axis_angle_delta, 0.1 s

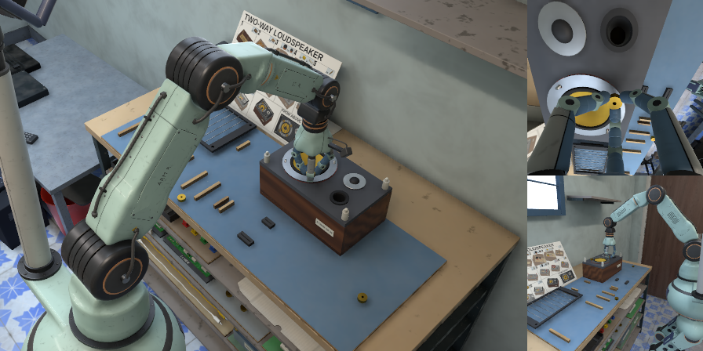R 534 1 163, 0 0 -100, -94 35 0, 17, tips 0 -17 145, 14 8 146, -14 8 146. Base. Camera -233 -644 1115, 49 52 -70, 73 -68 0

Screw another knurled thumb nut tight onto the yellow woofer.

position: 0.0 0.0 -0.6; gripper: 0.2; thumb: 0.0 0.9 -0.4; index: -1.2 -0.6 -0.6; middle: 1.3 -0.8 -0.8
